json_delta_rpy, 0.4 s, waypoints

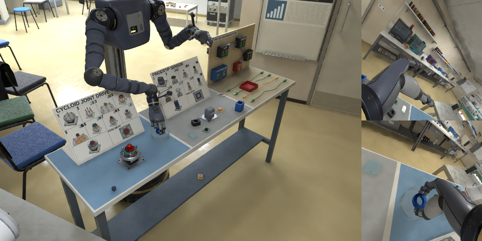R 484 -226 63, 0 -1 -100, 84 -54 0, 41, tips 15 20 124, 24 76 125, 6 76 125, -10 40 58, -21 41 52. L 461 166 465, 35 -93 -7, -94 -35 -6, 96, tips 15 12 123, 21 -106 124, 4 -106 125, -13 -107 122, -28 -104 102. Base. Camera 1333 -1154 963, -50 66 -56, 79 61 1

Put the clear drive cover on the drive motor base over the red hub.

{"right": {"position": {"x": 0.0, "y": -20.0, "z": 64.4}, "rotation": {"roll": 0.4, "pitch": 0.2, "yaw": 5.2}, "grip": 0.27, "thumb": {"thumb_x": 1.0, "thumb_y": 17.0, "thumb_z": -3.1}, "index": {"index_x": -1.0, "index_y": -8.7, "index_z": -1.2}, "middle": {"middle_x": 0.0, "middle_y": -8.1, "middle_z": -1.4}, "ring": {"ring_x": -1.0, "ring_y": 1.2, "ring_z": -1.2}, "little": {"little_x": 0.0, "little_y": 0.8, "little_z": -0.9}}, "left": {"position": {"x": -0.2, "y": 0.1, "z": -0.2}}}
